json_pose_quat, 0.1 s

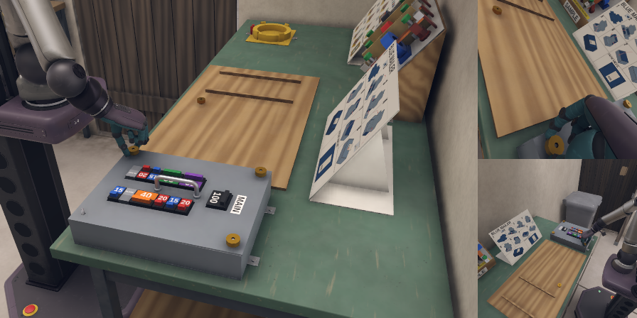R 364 -117 87, 0 0 -100, 77 64 0, 6, tips 7 30 125, 26 57 125, 7 45 70, -10 42 62, -21 41 56. Base. Camera 844 -919 672, -21 80 -56, 96 26 1
{"arm": {"position": [0.364, -0.117, 0.087], "rotation": [0.001, -0.425, -0.905, 0.001], "gripper": 0.006, "thumb": [0.007, 0.030, 0.125], "index": [0.026, 0.057, 0.125], "middle": [0.007, 0.045, 0.070], "ring": [-0.010, 0.042, 0.062], "little": [-0.021, 0.041, 0.056]}, "base": [0.000, 0.000, 0.000]}

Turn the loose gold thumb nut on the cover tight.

{"arm": {"position": [0.364, -0.117, 0.086], "gripper": 0.000, "thumb": [0.020, 0.048, 0.118], "index": [0.020, 0.045, 0.119], "little": [-0.021, 0.041, 0.055]}}
